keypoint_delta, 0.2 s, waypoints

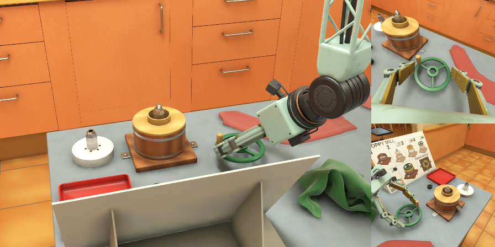R 143 658 960, -44 71 54, 78 0 63, 125. Camera 706, 0 53 85, 100 -1 0

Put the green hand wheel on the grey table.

R502511501509501508489501492
